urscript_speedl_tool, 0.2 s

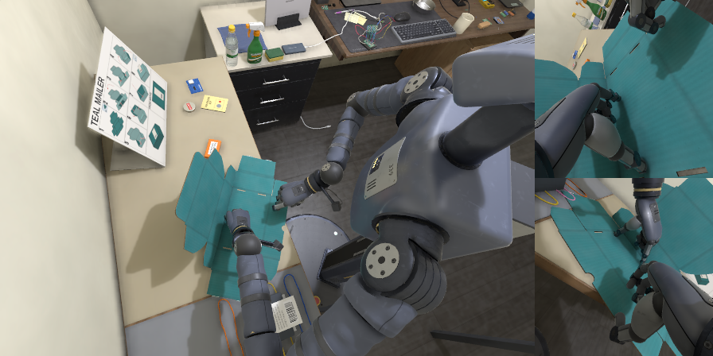R 172 903 319, -16 98 -6, -93 -17 -33, 27, tips 16 18 107, 16 76 107, 6 44 74, -10 40 66, -22 39 60. L 1 914 247, -27 96 1, -3 0 -100, 74, tips 15 14 122, 15 -106 124, 6 -44 75, -10 -40 66, -21 -39 60. Base. Camera 1747, 11 90 43, 99 -12 0

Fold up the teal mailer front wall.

speedl(in_tool([-0.057, -0.008, -0.008, -0.30, -0.04, 0.07]), a=5) # right
rq_move(182) # right
set_thumb([0.000, 0.000, 0.000]) # right
set_index([0.000, 0.000, 0.000]) # right
set_middle([0.000, 0.000, 0.000]) # right
set_ring([0.000, 0.000, 0.000]) # right
set_little([0.000, 0.000, 0.000]) # right
speedl(in_tool([-0.027, -0.088, 0.007, 0.02, 0.01, 0.06]), a=5) # left
rq_move(98) # left
set_thumb([0.005, -0.001, 0.000]) # left
set_index([0.000, 0.000, 0.000]) # left
set_middle([0.000, 0.000, 0.000]) # left
set_ring([0.000, 0.000, 0.000]) # left
set_little([0.000, 0.000, 0.000]) # left
set_base([0.000, 0.000, 0.00])
